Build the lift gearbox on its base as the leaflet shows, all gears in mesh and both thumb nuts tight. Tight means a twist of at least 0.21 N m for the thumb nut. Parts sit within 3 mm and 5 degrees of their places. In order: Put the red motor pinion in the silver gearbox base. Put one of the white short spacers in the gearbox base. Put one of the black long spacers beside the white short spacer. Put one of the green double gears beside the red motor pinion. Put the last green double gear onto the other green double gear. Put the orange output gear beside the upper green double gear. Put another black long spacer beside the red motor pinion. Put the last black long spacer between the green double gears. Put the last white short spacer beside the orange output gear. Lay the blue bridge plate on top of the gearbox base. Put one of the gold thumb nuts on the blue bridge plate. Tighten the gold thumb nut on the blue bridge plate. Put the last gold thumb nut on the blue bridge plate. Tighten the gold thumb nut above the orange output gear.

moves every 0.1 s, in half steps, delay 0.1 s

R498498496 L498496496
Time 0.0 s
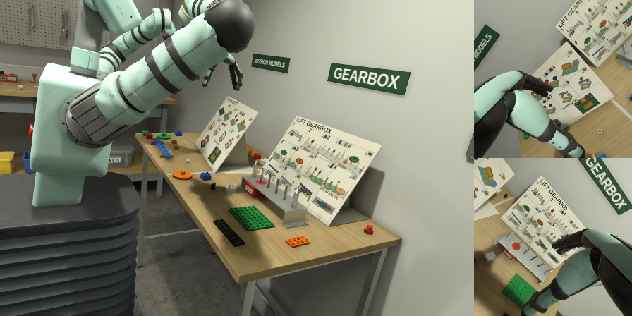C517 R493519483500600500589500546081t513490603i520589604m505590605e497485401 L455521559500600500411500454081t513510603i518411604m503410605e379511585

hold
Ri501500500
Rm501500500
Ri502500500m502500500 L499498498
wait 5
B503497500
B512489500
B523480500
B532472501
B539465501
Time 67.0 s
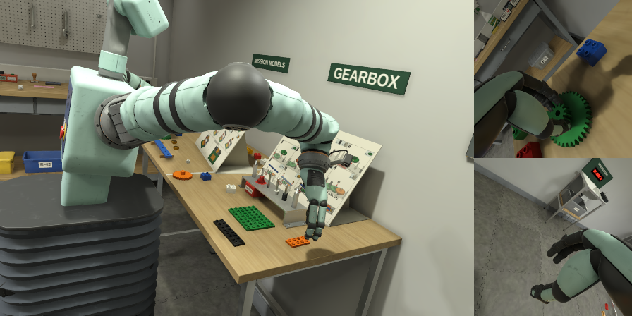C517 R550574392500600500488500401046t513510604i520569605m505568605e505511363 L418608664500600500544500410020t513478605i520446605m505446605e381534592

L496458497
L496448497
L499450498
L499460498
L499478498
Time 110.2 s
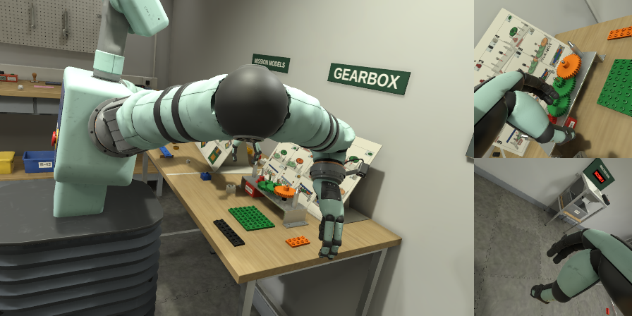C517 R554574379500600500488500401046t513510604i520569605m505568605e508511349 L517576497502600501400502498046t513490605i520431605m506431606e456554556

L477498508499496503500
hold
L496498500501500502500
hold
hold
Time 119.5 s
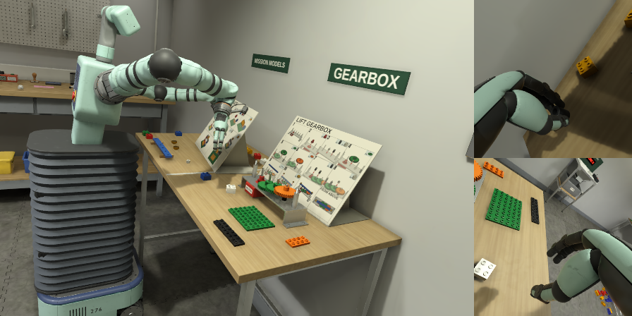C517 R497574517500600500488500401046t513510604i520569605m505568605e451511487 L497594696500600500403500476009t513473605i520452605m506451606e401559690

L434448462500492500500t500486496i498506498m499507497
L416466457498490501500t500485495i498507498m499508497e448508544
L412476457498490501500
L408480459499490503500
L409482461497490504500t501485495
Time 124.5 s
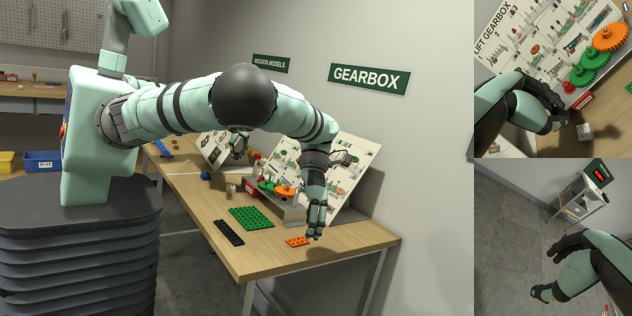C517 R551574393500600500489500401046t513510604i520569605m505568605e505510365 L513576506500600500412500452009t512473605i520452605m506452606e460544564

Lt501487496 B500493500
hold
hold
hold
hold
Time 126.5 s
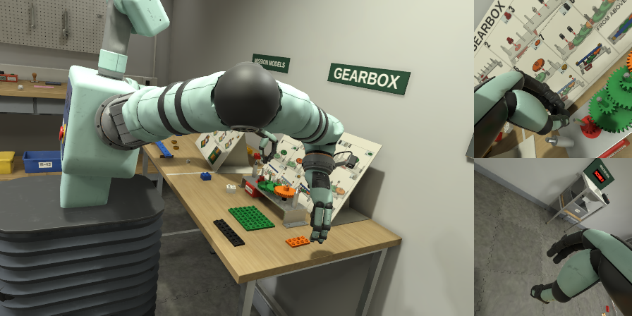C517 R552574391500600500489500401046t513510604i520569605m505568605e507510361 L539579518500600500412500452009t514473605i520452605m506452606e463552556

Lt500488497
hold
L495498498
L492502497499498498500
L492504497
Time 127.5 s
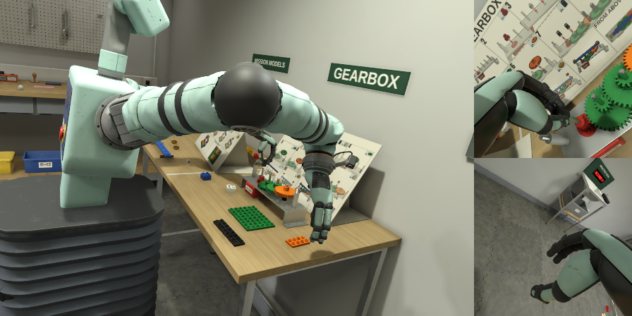C517 R552574391500600500489500401046t513510604i520569605m505568605e507510361 L538582517500600500413500451009t513473605i520452605m506452605e463554556

L498506501
L497506499
L496508500
L496508500
L496508502
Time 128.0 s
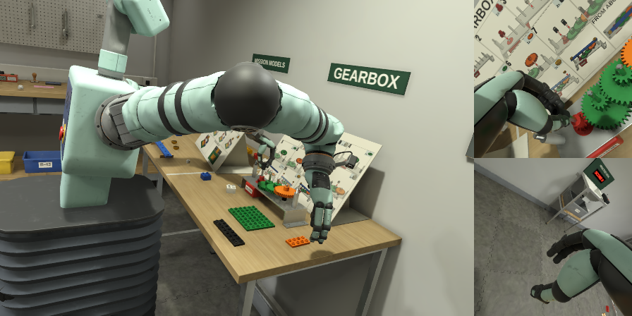C517 R552574391500600500489500401046t513510604i520569605m505568605e507510361 L538585517500600500413500451009t513473605i520452605m506451605e462556555

L498508501
L498506501
L496506500
L496508500
L498508501
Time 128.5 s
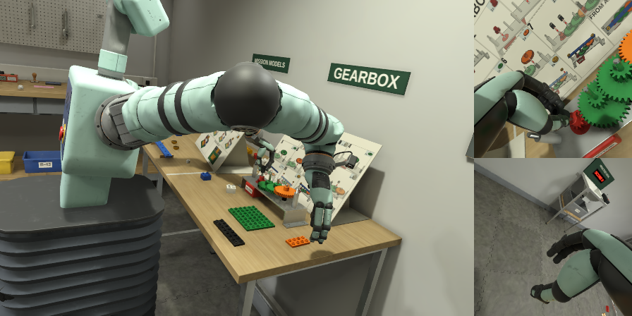C517 R552574391500600500489500401046t513510604i520569605m505568605e507510361 L538588517500600500413500451009t513473605i520452605m506452605e462557555

L498506501
L496506502
L496508500
L497508499
L498504501
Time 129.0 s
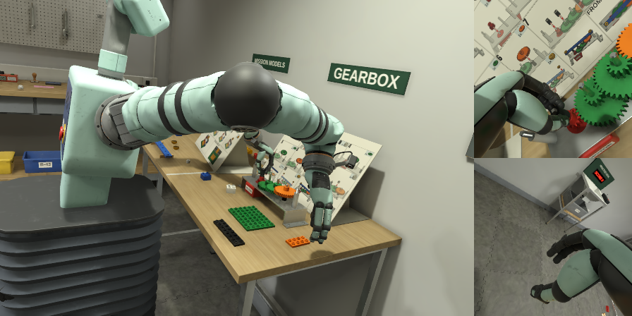C517 R552574391500600500489500401046t513510604i520569605m505568605e507510361 L538591517500600500413500451009t513473605i520452605m506451605e461559555

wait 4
L498498501t499488496i499504499m499506498
L498500501
hold
Lt500486495i499505498m499507497
Lt500485495i499506498
Lt500484495m500508497
R497492499500496500500 L498498501t500492498i500503499m500504498
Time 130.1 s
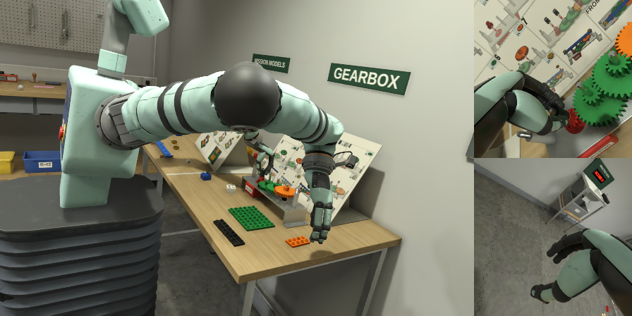C517 R552574391500600500489500401046t513510604i520569605m505568605e507510361 L538591517500600500413500452009t513473605i520452605m505452606e461559555

R500488496500488500500 L498498501500502500500t501500500i500499500m501500500
R502484490500482500500 Lt500501500m500499500
R502478486499476498500 Lt500501500i500498500m500498500
R504474485499472498500 L497492499t500502500i500497500m500497500
R505472482500468500500 L497478499t500502500i500496500m500497500
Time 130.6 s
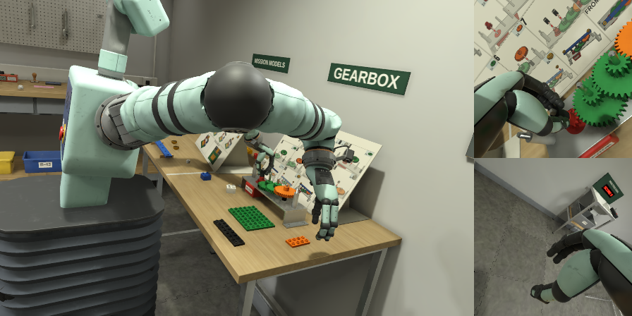C517 R553570388500600500505500400046t513510604i520569605m505568605e504511358 L538591517500600500412500452013t513475605i520451605m506450606e461559555

R505470482500466500500 L496462502t500508499i500491500m500490499
R505470482499466498500 L496448502t500512499i500487500m500486499
R505470482499466498500 L492436506t500513499i500485500m500484499
R505470482500466500500 L482428517500502500500t500509500i500489500m500489500
R505470482500466500500 L467428533500506500500
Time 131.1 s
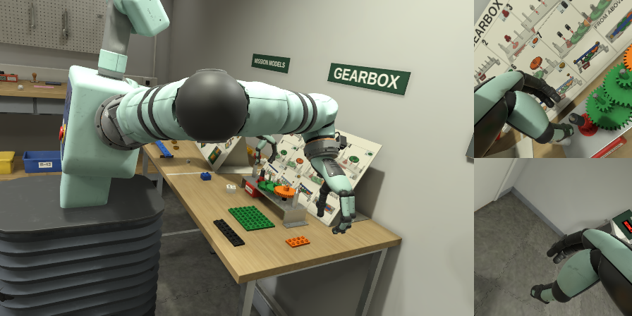C517 R556563383500600500537500407046t513510604i520569605m505568605e496514351 L537579518500600500412500453040t513487604i520436605m506435605e463554556

R505470482499468498500 L452434549500508500500
R503470483499468498500 L444442559500510500500
R503472483500466500500 L440446565500512500500
R505472482500466500500e477524484 L438448566501512502500
R505472482499466498500e478524486 L437448564501512502500
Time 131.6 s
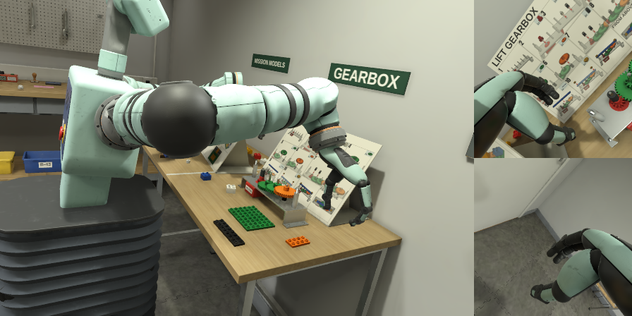C517 R558556378500600500565501424046t513510604i520569605m505568605e487518346 L524562533502600500408502461047t513490604i520432605m506431605e452546570

R505474482499468498500e477510489 L439448564499512503500
R503474483500472500500 L440448565499512503500
R503478488500478500500 L438450566501512502500e437486536
R501484493499484498500 L438450566501512502500e437488531
R500490496499490498500 L438448566499512503500e436484528
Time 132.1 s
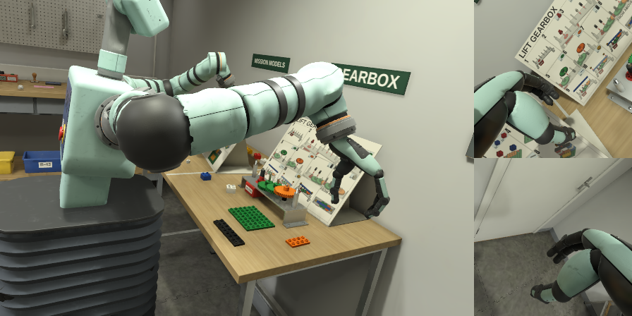C517 R560550374500600500583500444046t513510604i520569605m505568605e482522342 L507549550501600500404501472047t513490605i520432605m506431605e435541583

L438448566498512501500
L443452562500512500500
R496496502 L448456555501510502500
L459464544501508502500
L469474532e476496505
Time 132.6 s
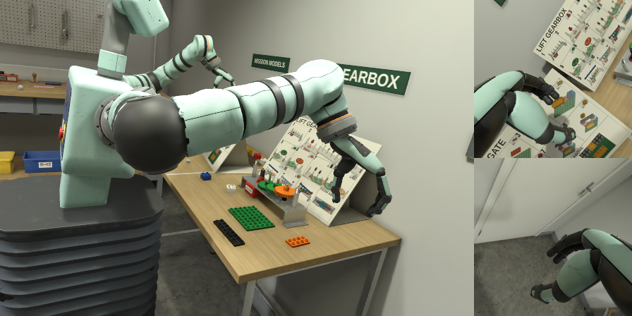C517 R560550373500600500584500446046t513510604i520569605m505568605e481522342 L493536567501600500401501483047t513490605i520432605m506431605e417536589

Re501492502 L481484520500502500500
hold
L496496502
hold
hold
hold
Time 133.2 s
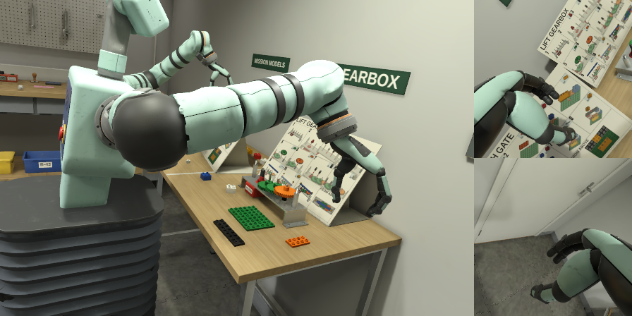C517 R560550373500600500584500446046t513510604i520569605m505568605e481522342 L489533570501600500401501485047t513490605i520432605m506431605e413535590

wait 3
B500499502
B499499507
R497496499 B498498514
B498496522
B497495529
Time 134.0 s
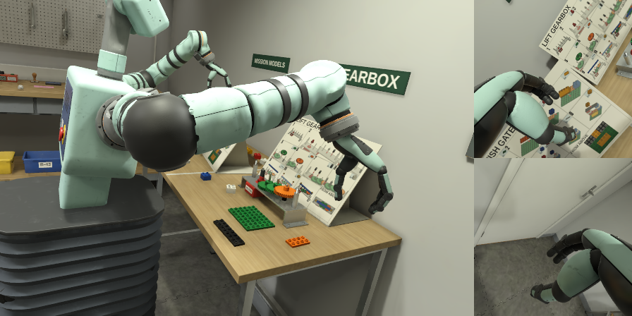C517 R562550377500600500586500449046t513510604i520569605m505568605e483522343 L486534572501600500402501481047t513490605i520432605m506431605e410535589

B496494536
B496492543
B496491549
B495490555
B494490561
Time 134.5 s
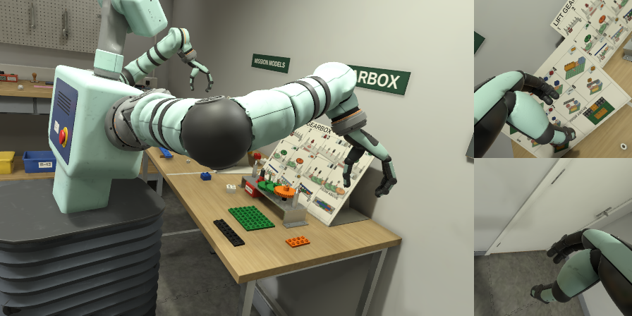C517 R573550398500600500593500463046t513510604i520569605m505568605e499522350 L466533577501600500406501466047t513490605i520432605m506431605e390535583

B494489566
B494488570
B493487573
B493486576
B493486579
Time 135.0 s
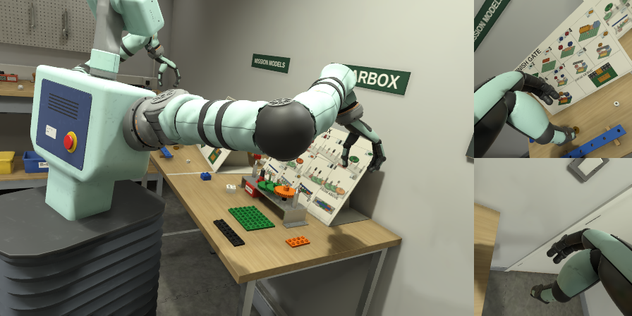C517 R583549435500600500599500489046t513510604i520569605m505568605e524522369 L432534579501600500418501442047t513490605i520432605m506431605e358535566

B493486580
B492486581
B492486582
B493486581
B493486579
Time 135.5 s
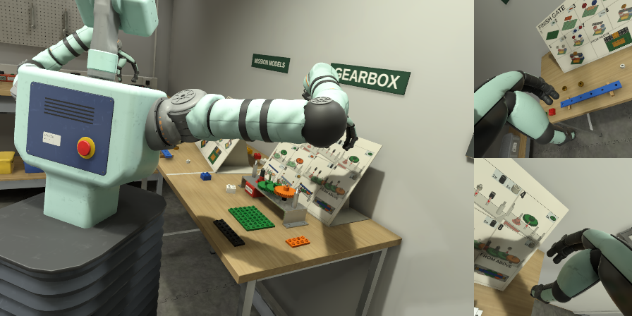C517 R582549479500600500598500521046t513510604i520569605m505568605e546522398 L394533570501600501441501420047t513490605i520432605m506431605e328535534

B493486577
B493487575
B493487572
B494488567
B494489563
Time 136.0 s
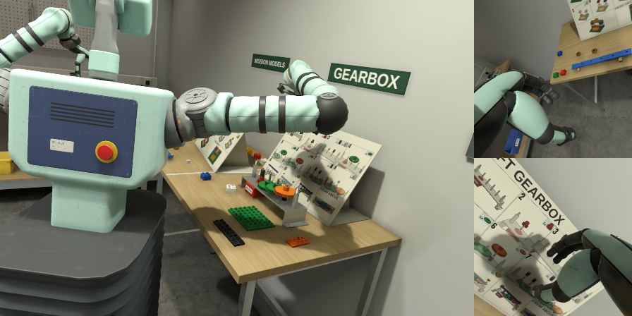C517 R569550519500600500588500548046t513510604i520569605m505568605e558522431 L362533551500600501466501406047t513490605i520432605m506431605e309535497

B494490557
B495491552
B496492546
B496493540
B497494533
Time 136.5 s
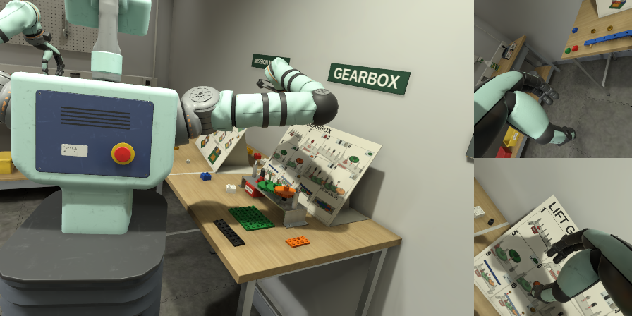C517 R553550543500600500576500565046t513510604i520569605m505568605e560522457 L344533533500600501486501401047t513490605i520432605m506431605e303535468

B498496525
B498497518
B499498511
R498496496
hold
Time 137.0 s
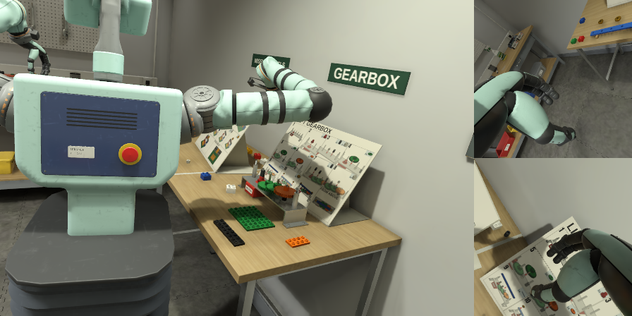C517 R546550551500600500571500571046t513510604i520569605m505568605e559522467 L338533526500600501494501400047t513490605i520432605m506431605e302535455

hold
hold
hold
R502486514
R505474535500502500500
R509464553
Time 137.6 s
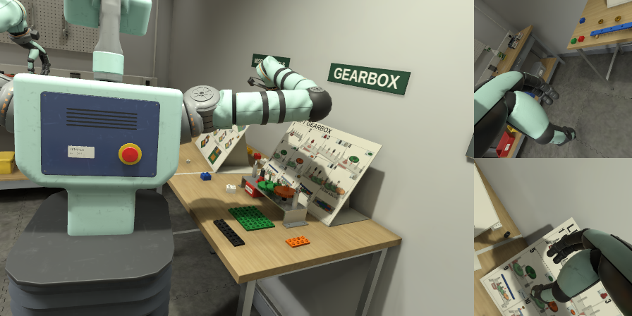C517 R546549553500600500571500570046t513510604i520569605m505568605e559521469 L338533526500600501493501400047t513490605i520432605m506431605e302535455

R512460567500502500500
R515462579500504500500
R517468585
R521484587504502498500
R525502588504502498500
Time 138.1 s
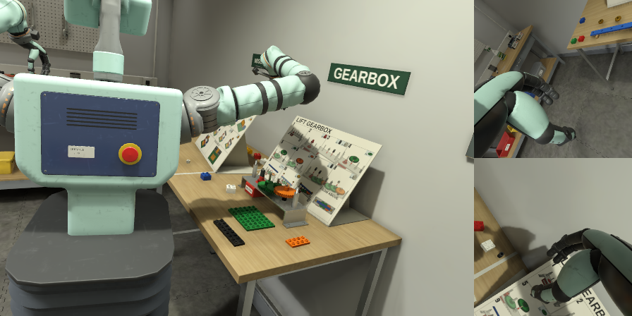C517 R550540573499600499573502568046t513510604i520569605m505568605e552511486 L338533526500600501493501400047t513490605i520432605m506431605e302535456

R527530578
R529554566
R527570549
R524580533
R519580522e489520523
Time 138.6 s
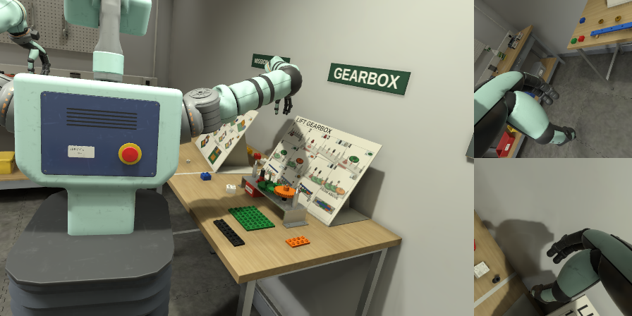C517 R557551593499600499574501568046t513510604i520569605m505568605e543511502 L338534526500600501493501400047t513490605i520432605m506431605e302535455

R513578514502498499500
R509574509
R507574506502498499500
R504570503
R503564501
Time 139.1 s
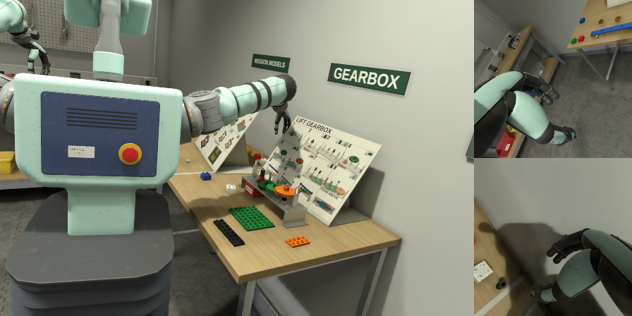C517 R561573598500600499573500569046t513510604i520569605m505568605e541517508 L338533526500600501493501400047t513490605i520432605m506431605e302535455

R500560500502498499500
R499558498
R498554496
R496550497500498500500
R496542497
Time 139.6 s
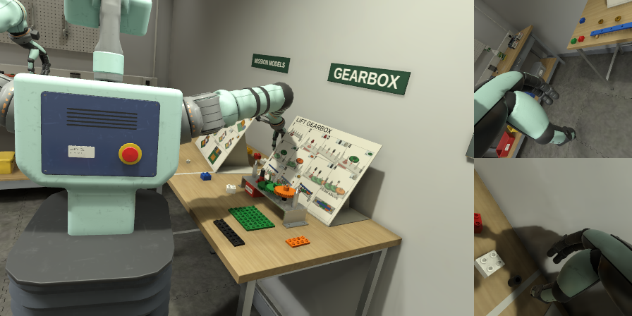C517 R561591599500600500572500570046t513510604i520569605m505568605e540524511 L338533526500600501493501400047t513490605i520432605m506431605e302535455

R496534497
R498524496
R498514496
R498506496
hold
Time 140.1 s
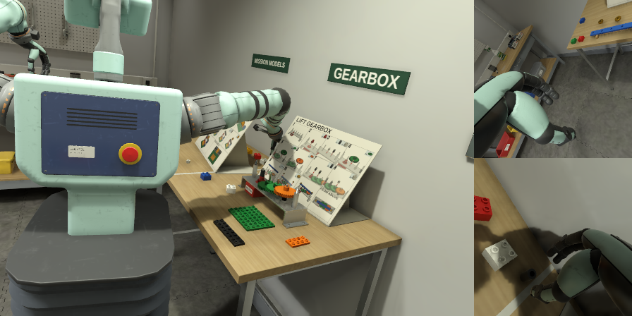C517 R560601599500600500571500570046t513510604i520569605m505568605e539528513 L338533526500600501493501400047t513490605i520432605m506431605e302535455

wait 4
R497496499
hold
hold
hold
R497500499t500506500i500495500m500495500
R496506500
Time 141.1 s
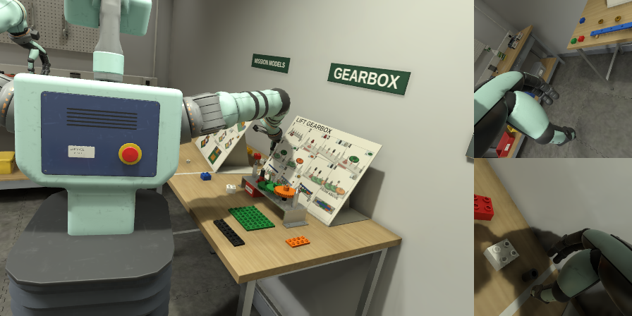C517 R560601599500600500571500570046t513510604i520569605m505568605e539529513 L338533526500600501493501400047t513490605i520432605m506431605e302535455

R496514500i500495500m500495500
R496520502t500504500i500495500m500495500
R497524499t500504500i500496500m500495500
R497522499t500504500i500496500m500495500
R499516498t500504500i500496500m500495500
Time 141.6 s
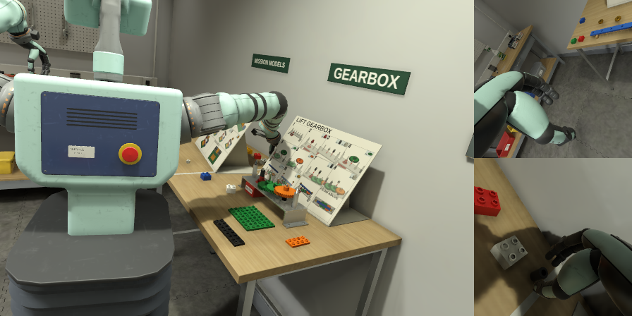C517 R559606600500600500571500570032t513517604i520561605m505561605e537532515 L338533526500600501493501400047t513490605i520432605m506431605e302535455

R498510496t500504500i500496500m500495500
R498502496t500504500i500496500m500495500
Rt500504500i500496500m500495500
Rt500504500i500496500m500495500
Rt500504500i500496500m500495500
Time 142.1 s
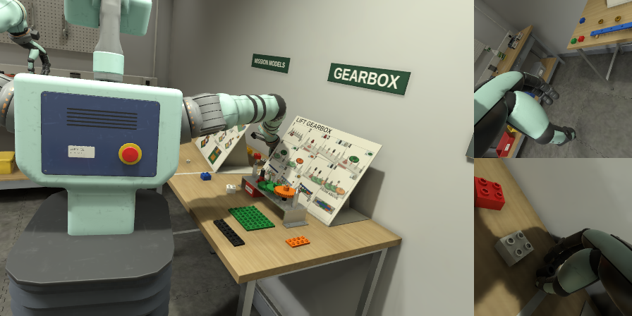C517 R559610600500600500571500570020t513522605i520556605m505554605e537534515 L338533526500600501493501400047t513490605i520432605m506431605e302535455

Rt500504500i500496500m500495500
Rt500505500i500496500m500495500
Rt499500500i500496500m501500500
Ri500496500
Rt500500499i500495500
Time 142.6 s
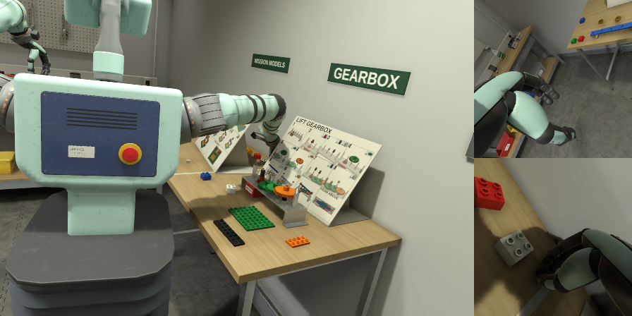C517 R559610600500600500571500570011t513526605i520550605m505549606e537534515 L338533526500600501493501400047t513490605i520432605m506431605e302535455

R499494498t500505499i499500500m500497499
R499484498t501511497i499498499m499495498
R500472496
R500460496t501511497i499496498m499495498
R502452495i499495498m500494498
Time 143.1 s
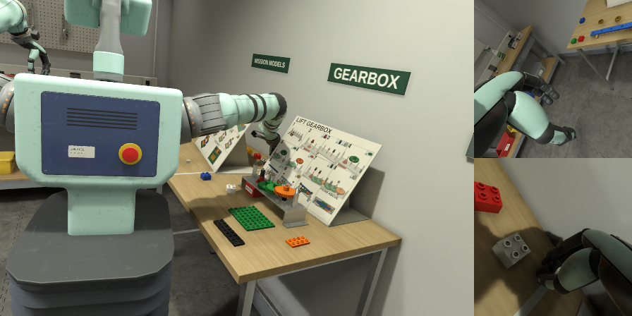C517 R559607600500600500571500570010t513527604i520549605m505549605e537532515 L338533526500600501493501400047t513490605i520432605m506431605e302535455

R501456493
R504466494t501510497
R500480496t501511497
Ri499495498
Rm499494497
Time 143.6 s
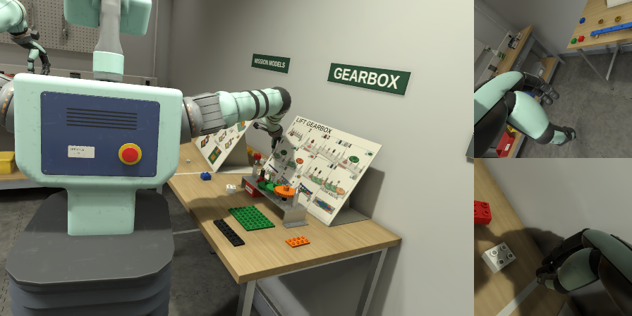C517 R560598599500600500571500570009t513527604i520549605m506548606e539527512 L338533526500600501493501400047t513490605i520432605m506431605e302535455

R499496498501500502500
Rt501512497
Ri499494498
R501494497t501512496m500494497
R501482497499498498500
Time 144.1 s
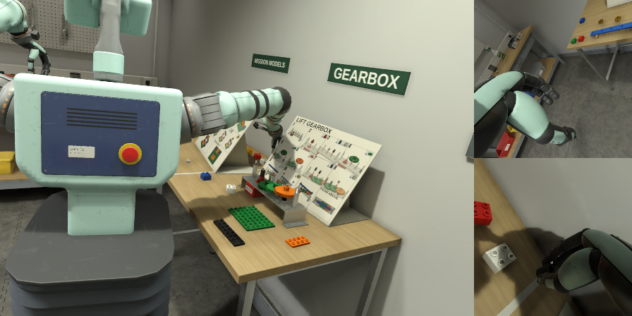C517 R560598599499600500571500570009t513528605i520549605m505548605e539527512 L338533526500600501493501400047t513490605i520432605m506431605e302535455

R500468500t501513496
R500456500500498500500i498494498
R502448499500498500500m500493497
R501442502500496500500i498493498
R498436501500496500500
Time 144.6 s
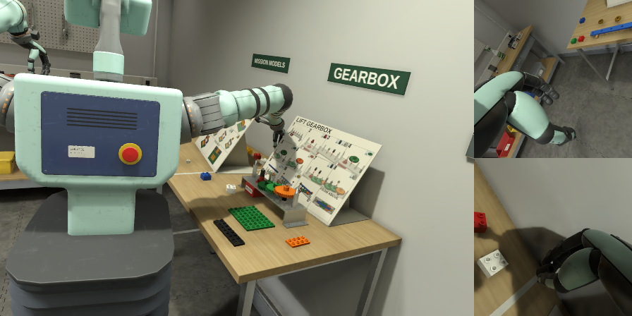C517 R561589600500600500570500571009t513528605i520549605m505548605e540524511 L338533526500600501493501400047t513490605i520432605m506431605e302535455

R496432500500496500500
R492428502500496500500
R488424499500496500500
R483422497500496500500
R474420497500494500500e490468498
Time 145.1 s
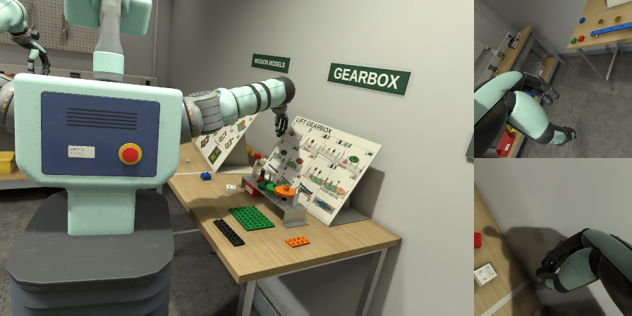C517 R559571601500600500567500574009t513527605i520549605m505548605e540518508 L338533526500600501493501400047t513490605i520432605m506431605e302535455

R466420494499494498500
R456420490499494498500
R446422488500494500500t500514496
R435424484500492500500
R428430478500492500500
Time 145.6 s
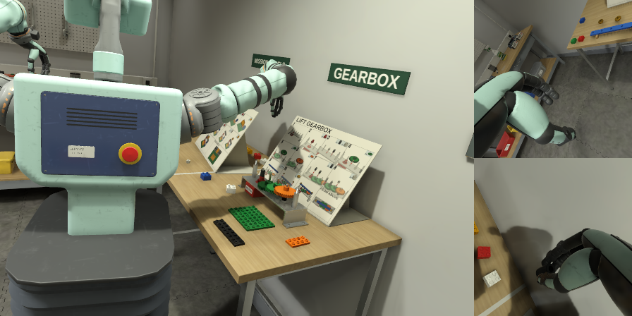C517 R549550599501600500563500578009t513527605i520549605m505548605e539510506 L338533526500600501493501400047t513490605i520432605m506431605e302535455

R422438475500492500500
R417446468498490501500
R415458460498488501500
R415470454498486501500
R414480447498484501500
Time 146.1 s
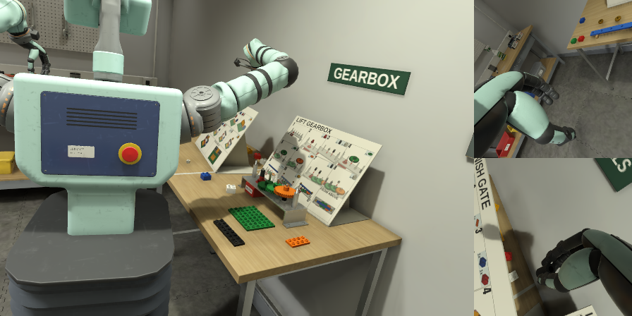C517 R527534592501600500555499583009t512528605i520549605m505548605e539504502 L338533526500600501493501400047t513490605i520432605m506431605e302535455

R415488445498482501500
R418494441499482503500
R419502439499480503500
R419508436498478501500
R423510434498480501500
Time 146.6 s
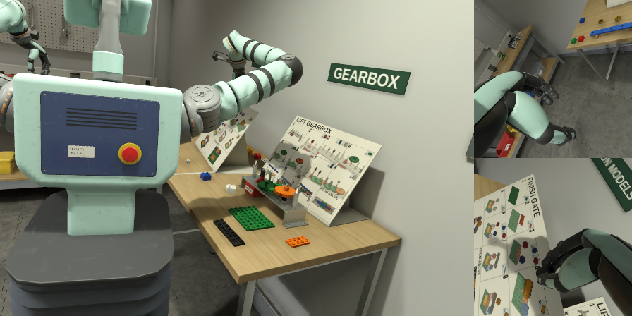C517 R504532577501600501540499592009t512527605i520549605m505548605e542503498 L338533526500600501493501400047t513490605i520432605m506431605e302535455

R430512440498482501500
R441512448496484502500e496492500
R457510460496486502500e496492500
R471508471498490501500
R486504484
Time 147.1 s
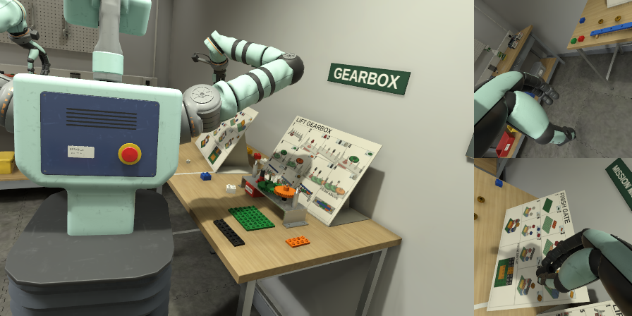C517 R486535562501600500525499597009t512527605i520549605m505548605e542501497 L338534526500600501493501400047t513490605i520432605m506431605e302535455

hold
R499498498499500503500
hold
hold
hold
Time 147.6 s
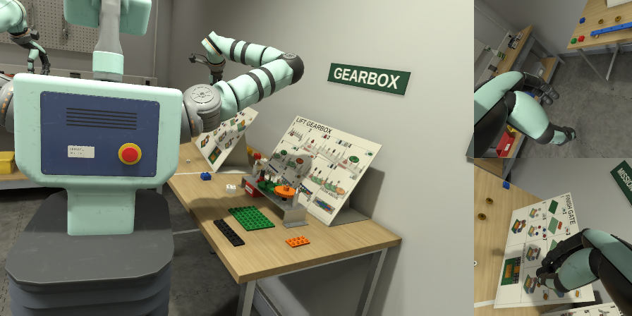C517 R484536561500600500523500597009t512527605i520549605m505548605e542501497 L338533526500600501493501400047t513490605i520432605m506431605e302535455

hold
R503498496
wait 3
B500500498
B500500493
B500501485
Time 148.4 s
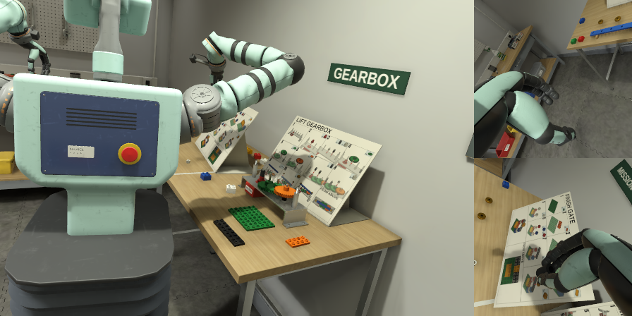C517 R485536560500600500523500597009t512527605i520549605m505548605e542502496 L339533526500600501493501400047t513490605i520432605m506431605e302535456

B500502477
B500502469
B501503462
B501504455
B500504448
